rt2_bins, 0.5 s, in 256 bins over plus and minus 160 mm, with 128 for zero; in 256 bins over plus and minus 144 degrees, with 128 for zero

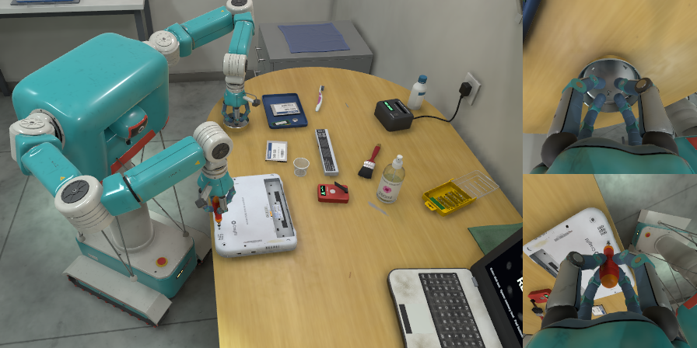R 530 -166 875, -2 2 -100, -82 58 2, 17, tips 0 -15 121, 14 0 122, 0 14 122, -16 0 122. L 332 292 775, 0 0 -100, 58 -82 0, 22, tips 0 17 123, 18 0 123, 0 -18 123, -18 0 123. Base. Camera 921 -764 1674, -30 65 -69, 90 44 3

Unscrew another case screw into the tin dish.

0 129 127 128 128 128 179 251 128 128 128 128 128 128 128 128 128 128 128 128 128 128 128 128 128 128 211 128 128 128 128 128 128 128 128 128 128 128 128 128 128 128
